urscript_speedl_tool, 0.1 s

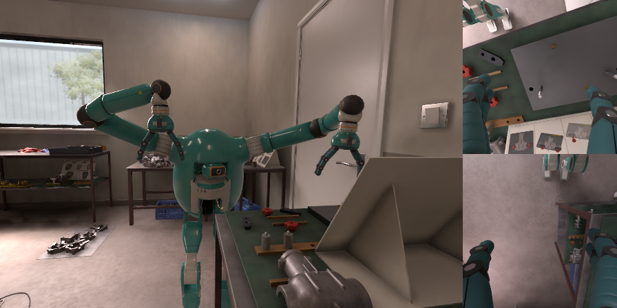R -252 94 782, 0 100 0, 99 0 17, 126, tips 0 -75 146, 12 74 147, -12 74 147. L 386 141 751, -7 100 5, 98 7 -17, 126, tips 0 75 145, 12 -75 146, -12 -74 147. Base. Camera 1178, 0 10 99, 100 -2 0

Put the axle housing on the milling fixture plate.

speedl(in_tool([0.000, 0.000, 0.000, 0.00, 0.00, 0.00]), a=5) # right
rq_move(0) # right
set_thumb([0.000, 0.000, 0.000]) # right
set_index([0.000, 0.000, 0.000]) # right
set_middle([0.000, 0.000, 0.000]) # right
speedl(in_tool([-0.003, -0.003, -0.003, 0.00, 0.00, 0.00]), a=5) # left
rq_move(0) # left
set_thumb([0.000, 0.000, 0.000]) # left
set_index([0.000, 0.000, 0.000]) # left
set_middle([0.000, 0.000, 0.000]) # left
set_base([0.038, 0.004, -0.32])
